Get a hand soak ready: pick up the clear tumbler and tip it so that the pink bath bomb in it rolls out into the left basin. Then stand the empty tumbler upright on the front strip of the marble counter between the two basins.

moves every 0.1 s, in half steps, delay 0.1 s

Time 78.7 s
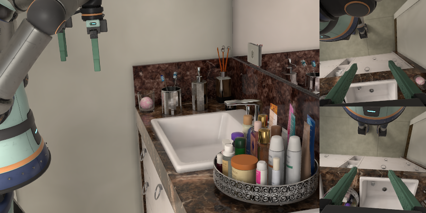C517 R451560574499600501485499599080e435514505 L416560627501600500485500599080e357518664

hold
L508510513501498496500
L521526537505496491500
L534540559508492484500
L543548570510488478500
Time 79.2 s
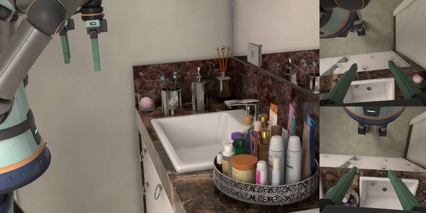C517 R451560574499600501485499599080e435514505 L419564632505600502483499598080e357520666

L546550575511488476500
L547552578511488474500
L547552578511486474500
L546552580513486475500e494572536
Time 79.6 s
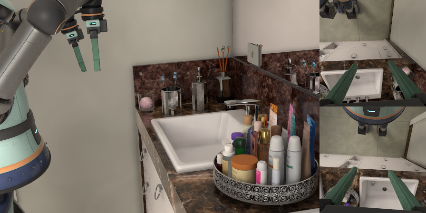C517 R452560574499600501485499599080e435514505 L429575649523597511473496596080e356533676

L544552579513488475500e497582533
L541546572512488479500e500584530
L541548570512488479500e481546510
L542550574512488477500e461502490
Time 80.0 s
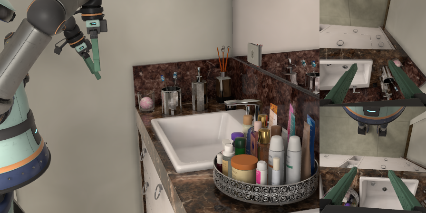C517 R452560574499600501485499599080e435514505 L438586665537590521463494593080e355551683

L540550578513486475500e462486487
L540552578511486474500
L544554581511486474500
L542552580511486474500
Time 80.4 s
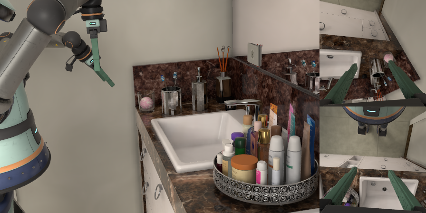C517 R451560574499600501485499599080e435514505 L448598682550580533453493588080e349551681

L542554580511486474500
L540556580513486475500
L542558580513486475500
L540558578511486474500
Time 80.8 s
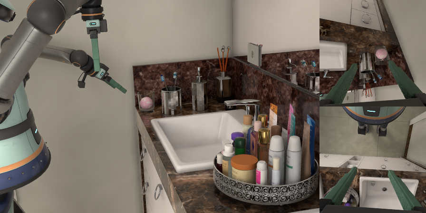C517 R451560574499600501485499599080e435514505 L457610699560566545444495582080e352554683

L539558575511486476500
L537558568509488480500
L533552556507492486500
L523542542503494491500
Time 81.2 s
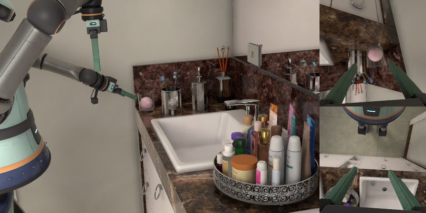C517 R452560574499600501485499599080e435514505 L466623714566552554437499577080e359564686

L516530527
L506514513
hold
hold
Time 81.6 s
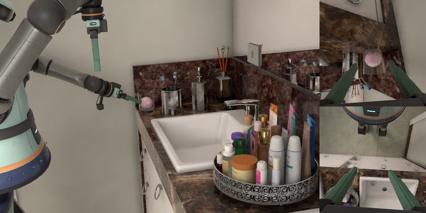C517 R452560574499600501485499599080e435514505 L469628719566550556435500576080e364570687

hold
L507506509
L512508513
L509508510
hold
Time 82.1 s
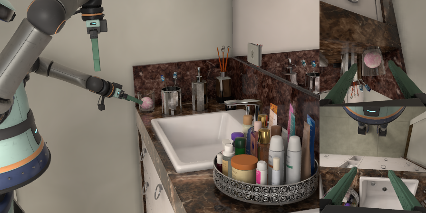C517 R452560574499600501485499599080e435514505 L470629720566550556435500576080e365572687

hold
L500500500500500500460
L502500501500500500460
L502500501500500500460
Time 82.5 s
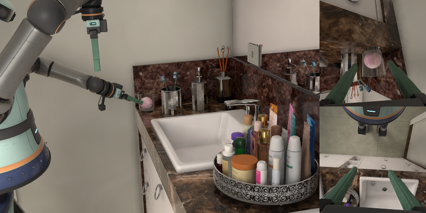C517 R451560574499600501485499599080e435514505 L470629721566550556435500576079e365572687

L500498500500500500460
L500498500500500500460
L500500500500500500460
L500500500498500499460
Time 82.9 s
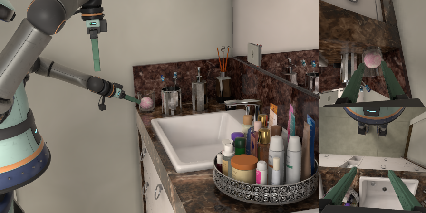C517 R451560574499600501485499599080e435514505 L471629721566550556435500576038e365572687

L500500500500500500467
L499500502
hold
hold
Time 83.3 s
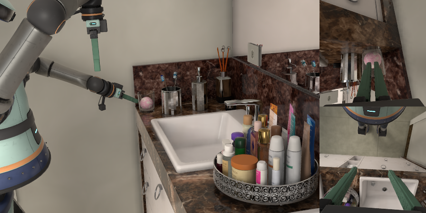C517 R451560574499600501485499599080e435514505 L471629721566550556435500576006e365572687

hold
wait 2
L498498499497502501540
L496496499497504503540
L494492498496506505540
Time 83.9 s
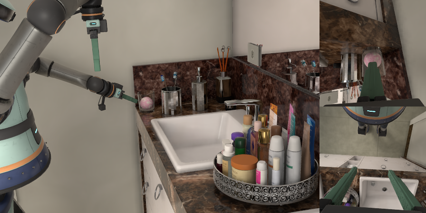C517 R452560574499600501485499599080e435514505 L470629721566551555435501576001e365572687

L494492500496508505540
L496494501496508505540
L496496501496506505540
L496496499497506503540
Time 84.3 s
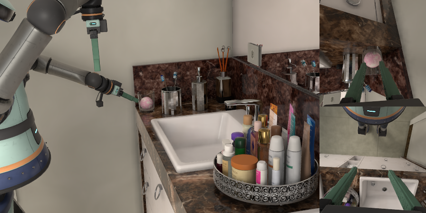C517 R451560574499600501485499599080e435514505 L469628721567555550440501580037e363569687

L498496499499504502534
hold
hold
hold
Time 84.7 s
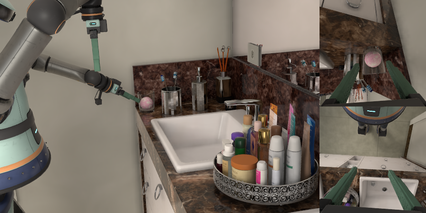C517 R451560574499600501485499599080e435514505 L469627721567556548442500581073e362568687

hold
L515514512
L532528524
L542536532
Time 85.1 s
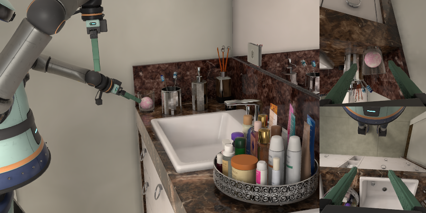C517 R451560574500600501485499599080e435514505 L470628721567556548442500581080e363570687

L546536533
L541532529500500500500
L536528525
L529524521
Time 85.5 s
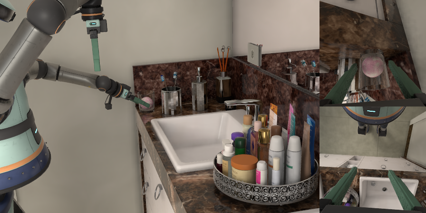C517 R451560574499600501485499599080e435514505 L479636728567557548442500581080e372580687

L522520516
L512510508
hold
L500500500
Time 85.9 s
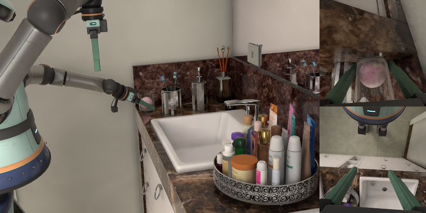C517 R452560574499600501485499599080e435514505 L484640732567557548442500581080e378585685

L500500500500500500460
L500500500500500500460
L499500502500500500460
L499500502500500500490
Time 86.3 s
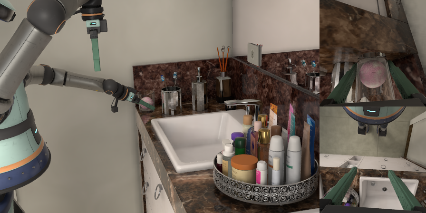C517 R452560574499600501485499599080e435514505 L484640732567557548442500581074e378586685

L499500502500500500490
L499500502500500500490
hold
hold
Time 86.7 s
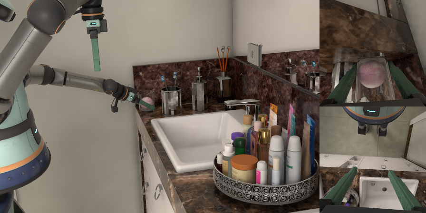C517 R452560574499600501485499599080e435514505 L484640732567557547442500582073e378586685

hold
hold
L500480500
L500460500
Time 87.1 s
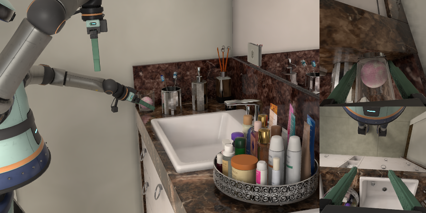C517 R452560574499600501485499599080e435514505 L484640732567557547442500582073e378585685

L502444501
L501446498
L500466500
L501486498
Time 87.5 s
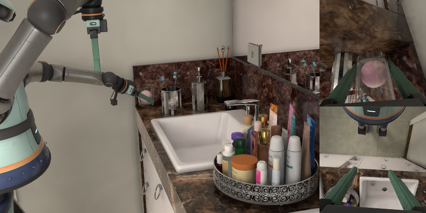C517 R452560574499600501485499599080e435514505 L484631732567557548442500581073e376582686

hold
hold
L490480473490494499500
L483466445480488497500
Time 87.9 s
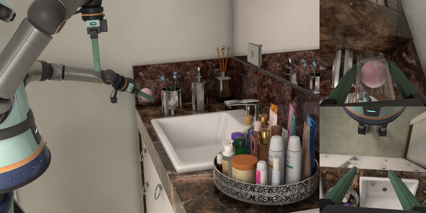C517 R452560574499600500485499599080e435514505 L484629731567557547441501581073e376581686

L500462422476486496500
L522468406472484494500
L540480399468482493500
L547486402468482493500
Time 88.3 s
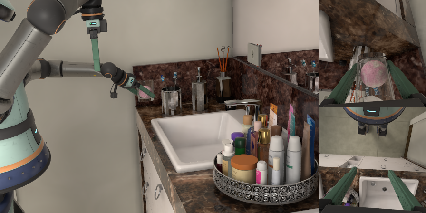C517 R452560574499600501485499599080e435514505 L486623714564564543433519572073e375579687

L552490406470484494500
L556492407470484494500
L555496409468482495500
L557498410468482495500
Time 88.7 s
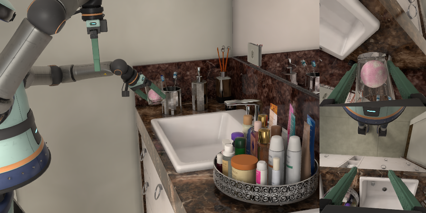C517 R452560574499600500485499599080e435514505 L496622695561570536426535558073e388587683

L557502410468484493500
L557502412470484494500
L555504416470482494500
L554504419470482494500
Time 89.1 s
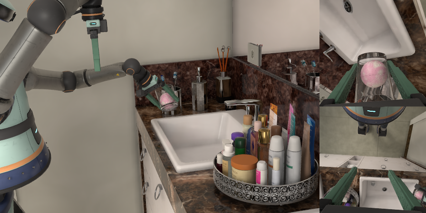C517 R452560574499600500485499599080e435514505 L510622674560576525421551534073e404592675

L552506419468484493500
L551508422468484493500
L550508424468482493500
L549508426468482493500
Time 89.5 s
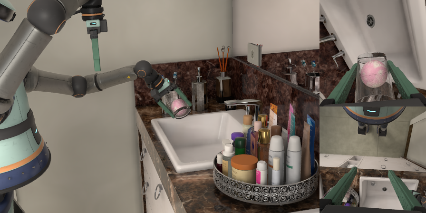C517 R452560574499600501485499599080e435514505 L522625656560578515420560510073e417595665

L547512427468482493500
L545514431470482496500
L544514435468484493500
L540514440468484493500
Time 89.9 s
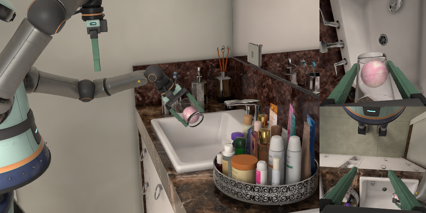C517 R452560574499600501485499599080e435514505 L533628641562578504423562484073e426597654

L538520441468482495500
L537520443470482494500
L535522449470482494500
L532526456468482493500
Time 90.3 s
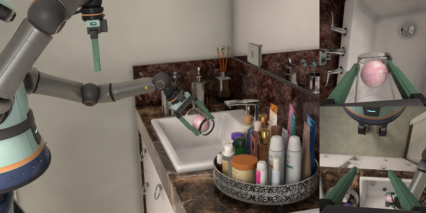C517 R452560574499600501485499599080e435514505 L540632630565576496429559463073e431599644

L528528463468484493500
L526532469468484495500
L521530478470482496500
L516530484470482494500
